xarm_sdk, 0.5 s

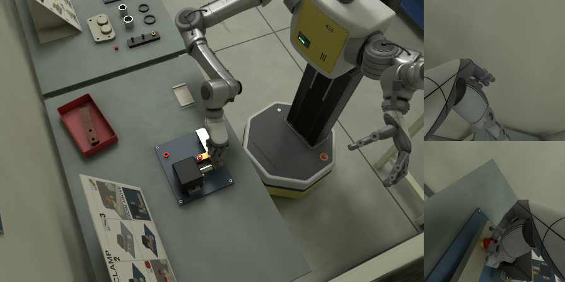R 639 75 88, 31 -6 -95, 20 98 0, 2, tips 17 38 123, 18 64 124, 7 47 77, -11 43 69. L 447 479 442, 89 2 -45, 10 -98 15, 104, tips 9 10 133, 25 -112 135, 6 -113 135, -11 -113 131. Base. Camera 1030 559 1282, -30 -38 -87, -81 59 3
right.set_servo_cartesian([639.1, 75.2, 88.0, 179.8, 18.7, 168.6])
right.set_gripper_position(15)
right.move_thumb(17.5, 37.8, 122.9)
right.move_index(18.4, 64.4, 124.0)
right.move_middle(6.6, 47.1, 76.6)
right.move_ring(-10.8, 43.4, 68.5)
left.set_servo_cartesian([447.5, 479.0, 441.6, 161.1, -61.6, 22.3])
left.set_gripper_position(850)
left.move_thumb(8.8, 9.9, 133.1)
left.move_index(24.9, -112.5, 134.8)
left.move_middle(6.5, -112.5, 135.3)
left.move_ring(-11.4, -113.2, 131.3)
base.move(0.0, 0.0, 0.0)

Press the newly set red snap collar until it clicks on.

right.set_servo_cartesian([638.5, 75.0, 73.9, 179.8, 18.6, 168.6])
right.set_gripper_position(0)
right.move_thumb(20.5, 64.5, 110.1)
right.move_index(23.5, 39.8, 109.2)
right.move_middle(6.6, 47.1, 70.9)
right.move_ring(-10.8, 44.4, 62.7)
left.set_servo_cartesian([447.2, 478.8, 441.8, 161.2, -61.5, 22.3])
